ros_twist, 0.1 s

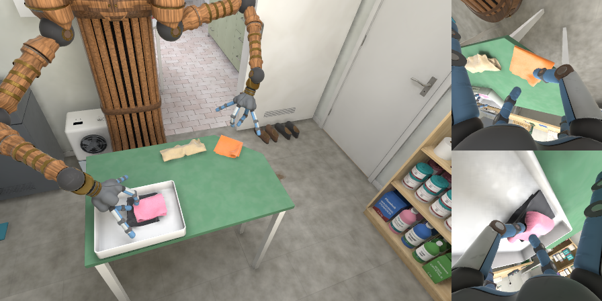R 714 -73 896, 0 57 -82, 0 82 57, 19, tips 0 -19 179, 146 0 157, 0 19 178, -146 0 157. L 384 530 962, 22 -38 -90, -46 77 -44, 45, tips 0 32 179, 146 0 157, 0 -32 179, -146 0 157. Base. Camera 1384 13 1860, -64 30 -70, 34 94 9

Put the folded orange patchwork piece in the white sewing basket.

right_twist: {linear: {x: -0.007, y: -0.038, z: 0.057}, angular: {x: -0.20, y: -0.02, z: 0.00}}
right_gripper: {position: 0.019}
right_thumb: {thumb_x: 0.000, thumb_y: 0.000, thumb_z: 0.000}
right_index: {index_x: 0.000, index_y: 0.000, index_z: 0.000}
right_middle: {middle_x: 0.000, middle_y: 0.000, middle_z: 0.000}
right_ring: {ring_x: 0.000, ring_y: 0.000, ring_z: 0.000}
left_twist: {linear: {x: 0.000, y: 0.000, z: 0.000}, angular: {x: 0.00, y: 0.00, z: 0.00}}
left_gripper: {position: 0.045}
left_thumb: {thumb_x: 0.000, thumb_y: 0.000, thumb_z: 0.000}
left_index: {index_x: 0.000, index_y: 0.000, index_z: 0.000}
left_middle: {middle_x: 0.000, middle_y: 0.000, middle_z: 0.000}
left_ring: {ring_x: 0.000, ring_y: 0.000, ring_z: 0.000}
cmd_vel: {linear: {x: 0.000, y: 0.000}, angular: {z: 0.00}}
